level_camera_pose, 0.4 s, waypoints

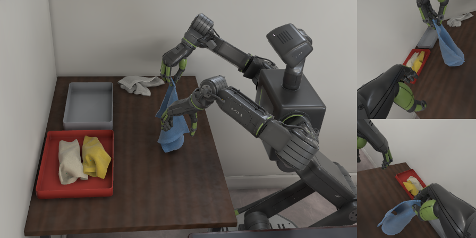R 29 811 1436, -1 100 0, -89 -1 -46, 0, tips 17 48 121, 23 60 125, 4 57 124, -13 54 122, -28 55 109. L 56 863 1219, 1 100 2, 88 0 -48, 64, tips 14 -7 125, 21 -86 126, 4 -86 125, -13 -87 122, -28 -89 109. Base. Camera 1935, 3 56 83, 100 -6 0
R507703609499600500411499454000t500500500i500500500m500500500r500500500l500500500 L514716555501600502588500452064t500500500i500500500m500500500r500500500l500500500 B500500500

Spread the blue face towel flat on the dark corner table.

Rt503523487i498482493m500493497r500501500 L514716554501600501588500452066t500501500i500499500m500499500r500499500
